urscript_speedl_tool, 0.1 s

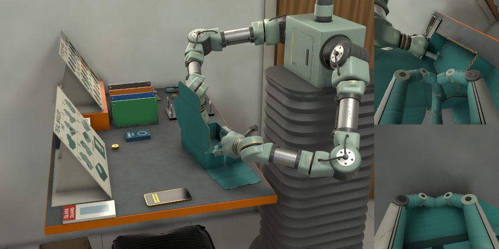R 17 883 1830, 0 98 20, 96 5 -28, 6, tips 0 -9 129, 6 0 129, -13 12 131. L 100 799 1640, -36 31 88, 86 47 18, 0, tips 0 8 127, 7 -3 127, -6 -3 127. Base. Camera 887, -1 40 91, 100 3 0

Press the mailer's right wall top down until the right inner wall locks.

speedl(in_tool([0.000, 0.000, 0.000, 0.02, -0.09, -0.35]), a=5) # right
rq_move(247) # right
set_thumb([0.000, 0.000, 0.000]) # right
set_index([0.000, 0.000, 0.000]) # right
set_middle([0.000, 0.000, 0.000]) # right
speedl(in_tool([-0.013, 0.005, 0.003, 0.00, 0.00, 0.00]), a=5) # left
rq_move(247) # left
set_thumb([0.000, -0.017, -0.009]) # left
set_index([-0.021, 0.010, -0.017]) # left
set_middle([0.013, 0.009, -0.017]) # left
set_base([0.000, 0.000, 0.00])
